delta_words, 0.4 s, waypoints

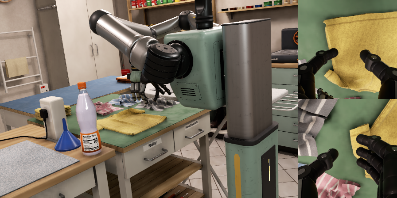R -91 396 1695, -1 100 0, -17 0 -99, 29, tips 0 -25 145, 23 23 147, 0 23 147, -23 23 146. L -28 372 1505, 0 100 -1, -77 -1 -63, 36, tips 0 31 145, 23 -102 129, 0 -23 146, -23 -100 132. Base. Camera 1347, -2 24 97, 99 10 0

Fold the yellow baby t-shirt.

R left 5 down 8 near 1 ccw 1 open 1t500500500i500499499m500499500r500500500 L right 21 down 12 away 9 ccw 3 close 5t500495500i500499500m500500501r500497498 B500500500
